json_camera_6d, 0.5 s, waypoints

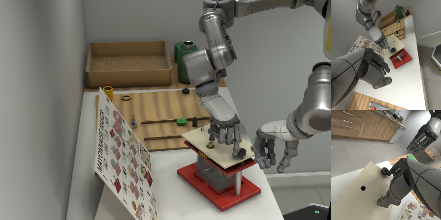R 164 94 1377, 0 87 49, 56 41 -72, 54, tips 11 5 134, 12 103 134, 7 47 80, -11 44 71. L 260 128 1161, 0 87 49, 60 39 -70, 14, tips 16 -35 134, 25 -66 135, 6 -66 135, -11 -66 131. Base. Camera 925, 0 -87 -49
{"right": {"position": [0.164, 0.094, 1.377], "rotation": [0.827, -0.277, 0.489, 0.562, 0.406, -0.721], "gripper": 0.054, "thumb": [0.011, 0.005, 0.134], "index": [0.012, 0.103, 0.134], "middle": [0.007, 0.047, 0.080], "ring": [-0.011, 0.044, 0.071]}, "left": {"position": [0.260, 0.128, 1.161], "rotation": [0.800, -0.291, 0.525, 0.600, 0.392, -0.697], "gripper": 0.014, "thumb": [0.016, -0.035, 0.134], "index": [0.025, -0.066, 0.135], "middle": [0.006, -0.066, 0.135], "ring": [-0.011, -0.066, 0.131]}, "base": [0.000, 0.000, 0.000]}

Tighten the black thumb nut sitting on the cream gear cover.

{"right": {"position": [0.190, 0.085, 1.392], "rotation": [0.822, -0.282, 0.494, 0.569, 0.406, -0.715], "gripper": 0.049, "thumb": [0.011, 0.005, 0.134], "index": [0.017, 0.094, 0.136], "middle": [0.007, 0.047, 0.080], "ring": [-0.011, 0.044, 0.071]}, "left": {"position": [0.262, 0.126, 1.162], "rotation": [0.800, -0.289, 0.526, 0.600, 0.391, -0.698], "gripper": 0.014, "thumb": [0.016, -0.036, 0.134], "index": [0.025, -0.066, 0.135], "middle": [0.006, -0.066, 0.135], "ring": [-0.011, -0.066, 0.131]}, "base": [0.000, 0.000, 0.000]}
